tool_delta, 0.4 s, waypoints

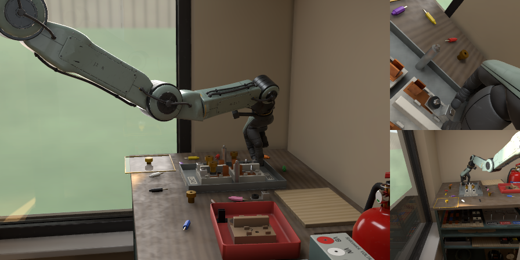R 206 445 1503, 17 98 -10, -18 13 97, 12, tips 19 36 148, 20 81 150, 8 53 82, -13 49 75. Base. Camera 500, 0 22 97, 100 0 0

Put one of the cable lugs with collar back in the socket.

R486496480500500500507t501494502i501500500m500500505r500499505 B500500500
